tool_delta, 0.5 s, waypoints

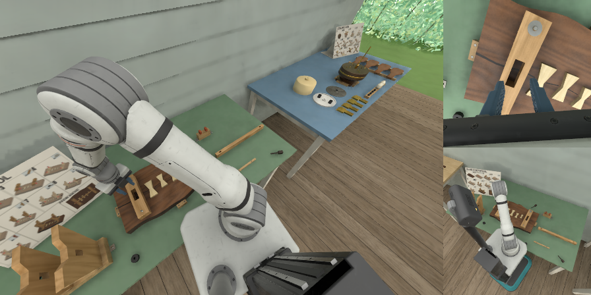R -417 635 238, -1 100 1, 43 0 90, 38. Base. Camera 777, 0 81 59, 100 0 0

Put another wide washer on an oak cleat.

R500500499 B379505460
